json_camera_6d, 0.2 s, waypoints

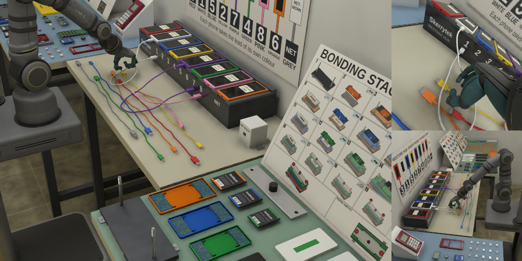R -262 -224 1793, -15 74 66, 89 -18 42, 10, tips 15 23 91, 15 56 91, 5 36 62. Base. Camera 802, 2 -84 -54
{"arm": {"position": [-0.262, -0.224, 1.793], "rotation": [-0.427, -0.649, 0.629, 0.891, -0.183, 0.416], "gripper": 0.010, "thumb": [0.015, 0.023, 0.091], "index": [0.015, 0.056, 0.091], "middle": [0.005, 0.036, 0.062]}, "base": [0.000, 0.000, 0.000]}

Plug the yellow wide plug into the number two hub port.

{"arm": {"position": [-0.265, -0.227, 1.800], "rotation": [-0.419, -0.655, 0.629, 0.895, -0.181, 0.408], "gripper": 0.010, "thumb": [0.014, 0.022, 0.091], "index": [0.014, 0.057, 0.091], "middle": [0.005, 0.036, 0.063]}, "base": [0.000, 0.000, 0.000]}
